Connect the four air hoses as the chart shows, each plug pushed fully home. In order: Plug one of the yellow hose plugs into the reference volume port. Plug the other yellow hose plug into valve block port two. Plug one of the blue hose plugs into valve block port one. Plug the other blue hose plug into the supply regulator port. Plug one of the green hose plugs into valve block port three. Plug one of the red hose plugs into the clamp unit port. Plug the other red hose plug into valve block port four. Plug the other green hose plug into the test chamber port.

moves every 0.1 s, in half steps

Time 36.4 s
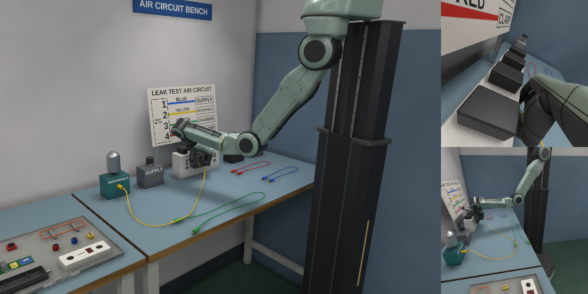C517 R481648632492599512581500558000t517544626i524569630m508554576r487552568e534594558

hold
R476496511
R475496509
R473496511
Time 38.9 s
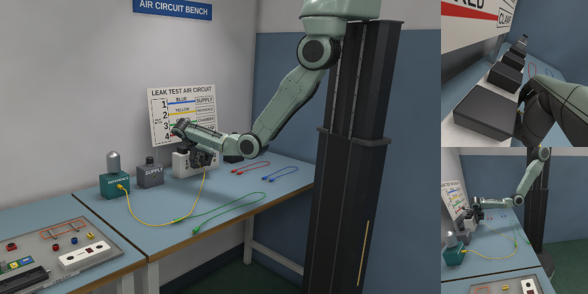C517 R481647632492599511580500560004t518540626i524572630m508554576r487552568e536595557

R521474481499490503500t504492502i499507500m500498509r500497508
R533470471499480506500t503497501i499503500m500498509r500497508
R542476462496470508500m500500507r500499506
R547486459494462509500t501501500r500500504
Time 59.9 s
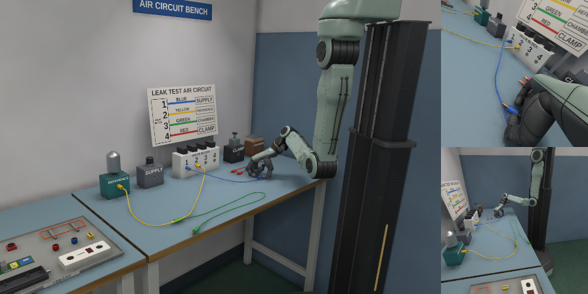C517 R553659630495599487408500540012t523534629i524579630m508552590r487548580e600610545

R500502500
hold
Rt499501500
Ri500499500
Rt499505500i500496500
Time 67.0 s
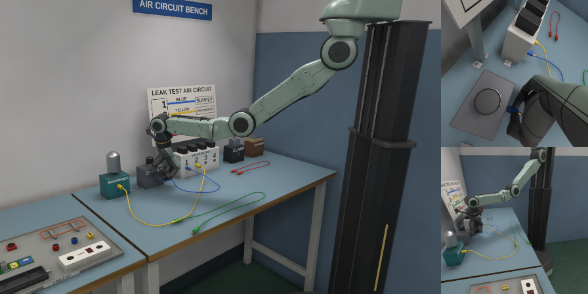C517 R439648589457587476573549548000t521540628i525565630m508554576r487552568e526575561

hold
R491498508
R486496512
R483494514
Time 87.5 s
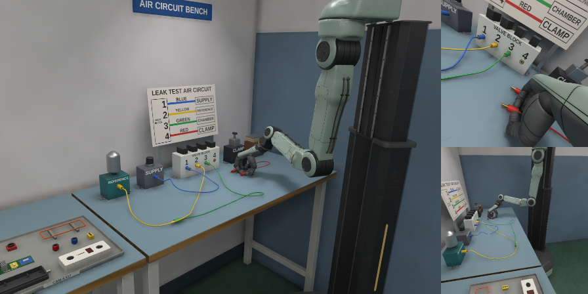C517 R536659640491599489425501566000t522541628i525568629m508552587r487548578e597610549

Rm500500496r500500496
Rt505529483i506474482m500500496r500500497
Rt505528483m500500496r500500497
Ri506473481m500500496r500501497
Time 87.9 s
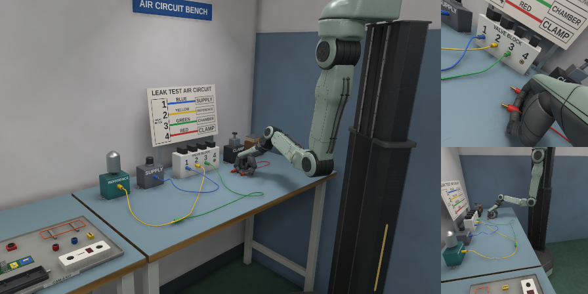C517 R536659640491599489425500566000t522542627i525568630m508552582r487548573e597610549

R500498500m500500496r500501497
R500490500
R500478500m500501497r500501497
R503458505500506500500
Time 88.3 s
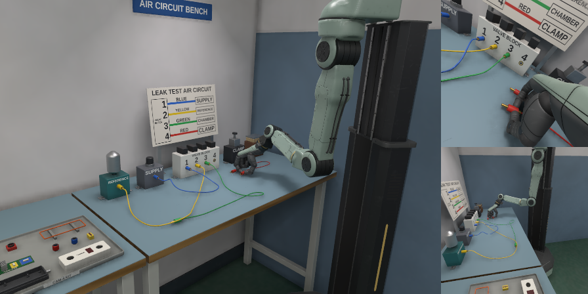C517 R536656640491599489425500566000t522542627i525568630m508553578r487550570e597610549

R508440512496518498500
R514442524492538496500m500501499r500502499
R520450537487556494500
R526462545482568495500
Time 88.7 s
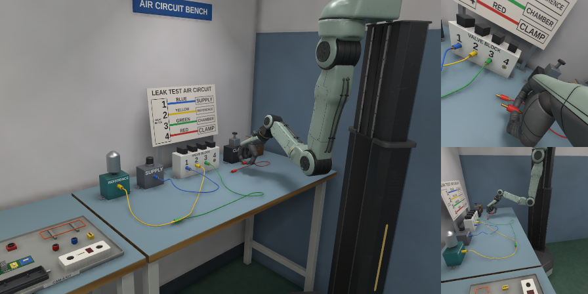C517 R539644645490599486446506584000t522542627i525568630m508554576r487552568e595610553

R529474550482574498500
R531484557482578498500
R532492558481582501500
R528502560482584505500
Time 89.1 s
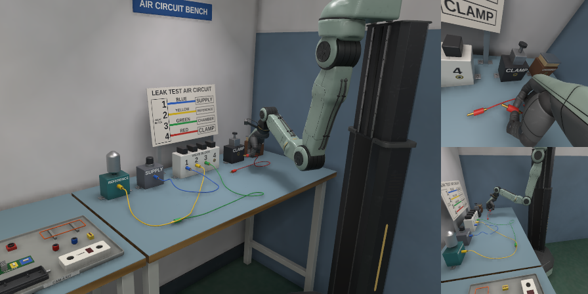C517 R545640656479596480502520598000t522542627i525568630m508554576r487552568e591608562

R525510563483584507500
R517516561484576508500
R503522555488566508500
R496524544494546506500
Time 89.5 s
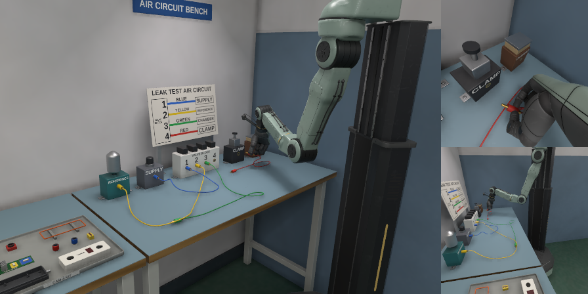C517 R548643670463592486553534578000t522542627i525568630m508554576r487552568e587604574

R490520528498522504500
R490512514
hold
hold
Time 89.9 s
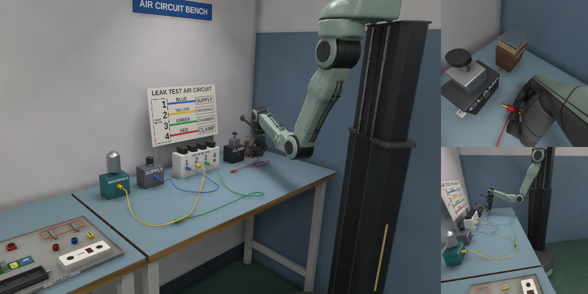C517 R546646674460591488560536572000t522542627i525568630m508554576r487552568e585602578

hold
hold
hold
hold
R488502508505508504500
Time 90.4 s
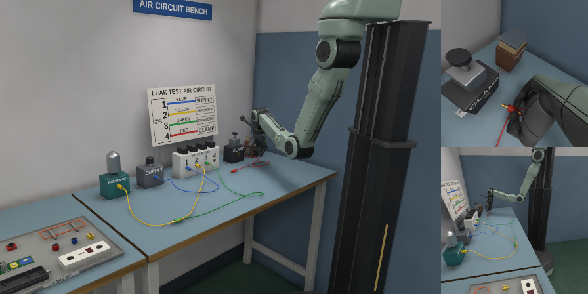C517 R546646674459591490560535572000t522542627i525568630m508554576r487552568e585602577

R477504516511518509500
R471506517512520511500
R472506516512518511500
R477502516509512506500
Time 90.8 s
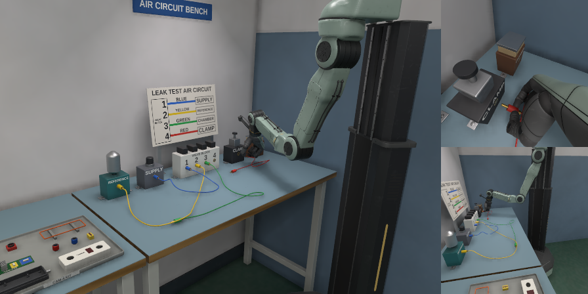C517 R539647679452588503567534566000t522542627i525568630m508554576r487552568e584603576

R483500514
R489498512
R492500510
R492500510t505530482i507472480
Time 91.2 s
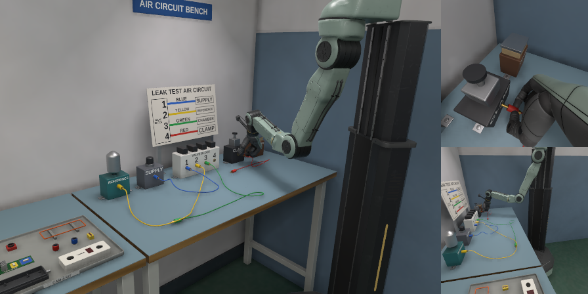C517 R537647681452588504568534566000t522542627i525568630m508554576r487552568e582601578

R491498508
R493498507
hold
R493498504
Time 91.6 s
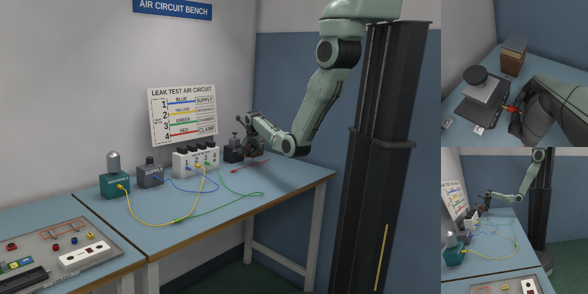C517 R537647682452588504568534565000t519543627i524568630m508554576r487552568e582601579

hold
R494496502
R501496494
R513500484499498498500
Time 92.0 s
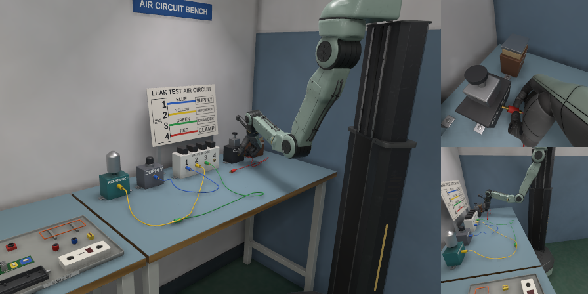C517 R537647681452588504567534566000t519543628i524568630m508554576r487552568e582601578

R526500478494492494500
R532494476490484492500
R535494477486480490500
R533496478486480490500
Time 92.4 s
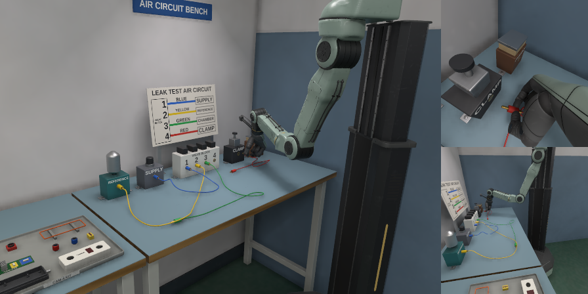C517 R544646675458590492561535571000t519543628i524568630m508554576r487552568e585602577

R518496488493488493500
hold
R499500498
hold
hold
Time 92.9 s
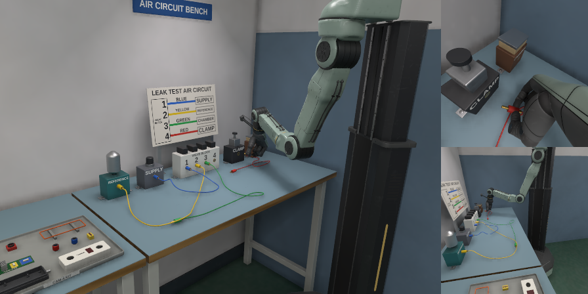C517 R546646674460591489560535572000t519543628i524568630m508554576r487552568e585602577

hold
hold
R497500502508504509500
R492502506516508516500
R492504506519510521500
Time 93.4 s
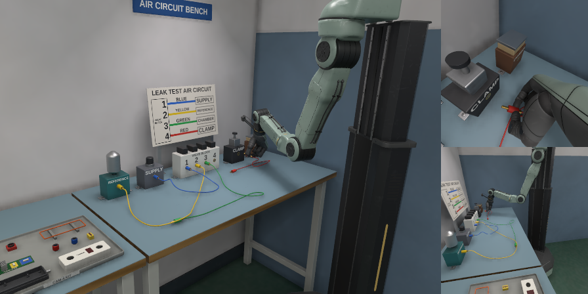C517 R545646675454589495560535572000t519543628i524568630m508554576r487552568e587604574

R492504506521512520500
R489506505521512520500
R487506506521512520500
R490506507521512520500
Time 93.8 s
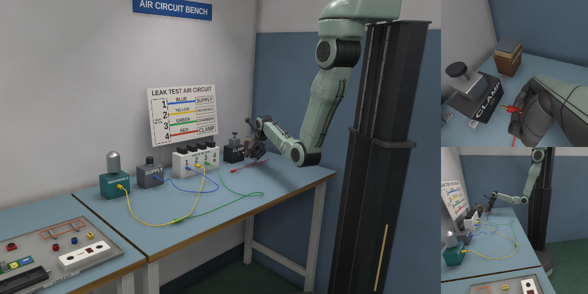C517 R542647677442580513561533572000t519543628i524568630m508554576r487552568e590607566

R490506507521510520500
R490506507521510520500
R490506507518510519500t508529481i507471479
R487504509512506514500
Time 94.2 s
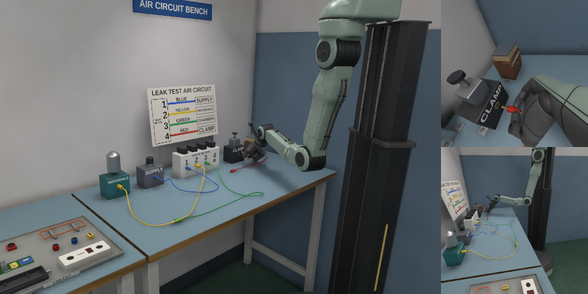C517 R539648679432568529562531572000t519543628i524568630m508554576r487552568e593608559

R486500512
R489500512
R491500511
R491500508
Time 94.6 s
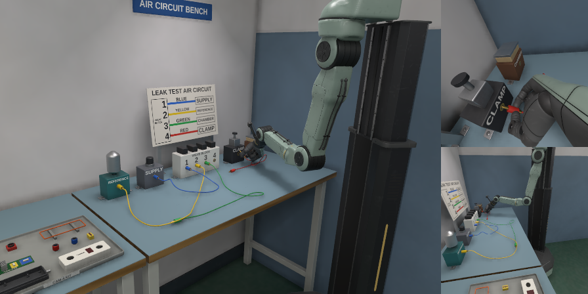C517 R536648682431566530562531572000t519543628i525568630m508554576r487552568e592608561

R493500507
R495500503
hold
R500500500
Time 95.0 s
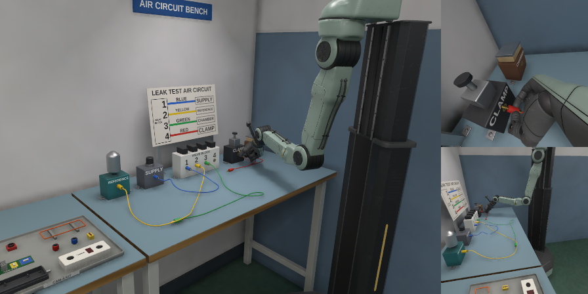C517 R535648683431566530562531572000t519543628i525568630m508554576r487552568e591608562

hold
R498500501
R493498504
R488498508
R487496509
